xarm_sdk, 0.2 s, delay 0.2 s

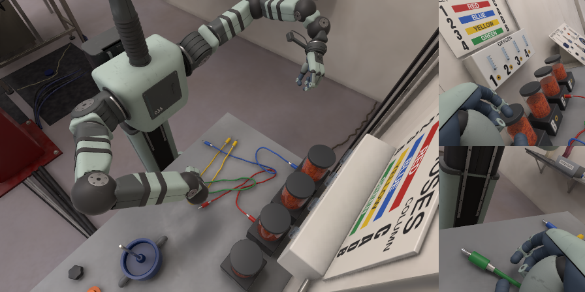R 298 -116 27, -36 -22 -91, -53 85 1, 14, tips 14 21 91, 14 58 91, 6 37 62, -8 33 56. L 467 303 284, -2 -53 -85, -76 57 -33, 14, tips 14 -21 90, 14 -58 92, 6 -36 63, -8 -34 55. Base. Camera 675 -316 861, -38 40 -83, 75 66 -3
right.set_servo_cartesian([297.9, -116.0, 27.4, 179.7, -24.7, -148.1])
right.set_gripper_position(150)
right.move_thumb(14.1, 20.7, 90.5)
right.move_index(14.2, 58.1, 91.5)
right.move_middle(5.6, 36.9, 62.4)
right.move_ring(-8.3, 33.4, 55.7)
left.set_servo_cartesian([467.3, 302.8, 284.1, -158.7, -24.4, -135.9])
left.set_gripper_position(146)
left.move_thumb(13.9, -20.9, 90.3)
left.move_index(14.4, -58.3, 91.7)
left.move_middle(5.6, -36.4, 62.5)
left.move_ring(-8.4, -33.7, 55.1)
base.move(0.0, 0.0, 0.0)

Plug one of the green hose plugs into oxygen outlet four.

right.set_servo_cartesian([280.2, -120.0, 16.4, 180.4, -24.7, -147.1])
right.set_gripper_position(152)
right.move_thumb(14.2, 20.2, 90.5)
right.move_middle(5.6, 36.9, 62.5)
right.move_ring(-8.4, 33.4, 55.6)
left.set_servo_cartesian([467.4, 302.8, 284.1, -158.7, -24.4, -135.9])
left.move_thumb(14.2, -20.5, 90.3)
left.move_index(14.1, -58.6, 90.9)
left.move_middle(5.6, -36.5, 61.9)
left.move_ring(-8.3, -33.7, 55.2)
base.move(0.2, 0.0, 0.0)
